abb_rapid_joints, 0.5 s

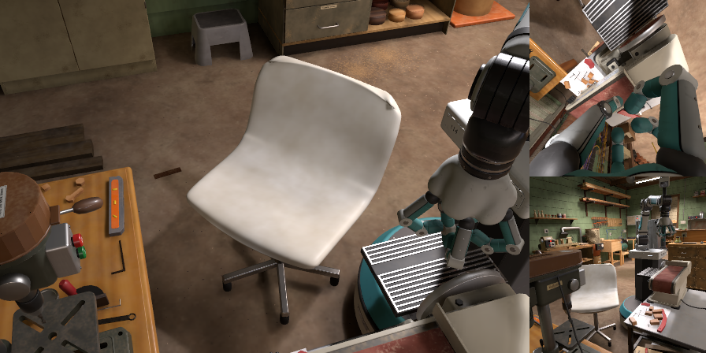R joints -40 18 82 0 80 -50, 482 356 1064, 0 0 -100, 0 100 0, 20, tips 0 1 146, 25 -8 110, 16 22 109, -15 21 109, -25 -8 109. Torso joints 557. Camera 857 696 1616, -20 -68 -70, -96 28 0
MoveAbsJ [-40.0,17.9,82.1,0.0,80.0,-50.0], vmax, fine, tool0;
g_MoveTo 19.7;
Set_thumb [0.0,0.6,146.3];
Set_index [25.4,-8.1,109.6];
Set_middle [15.7,21.6,108.6];
Set_ring [-15.4,21.2,108.7];
Set_little [-25.4,-8.2,108.5];
Set_torso [557.3];

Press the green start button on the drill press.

MoveAbsJ [-31.4,13.1,93.0,2.4,61.4,-57.8], vmax, fine, tool0;
g_MoveTo 19.9;
Set_thumb [0.0,0.3,146.5];
Set_index [25.8,-8.7,107.9];
Set_middle [15.8,21.9,108.2];
Set_ring [-15.7,21.4,108.5];
Set_little [-25.9,-8.2,108.3];
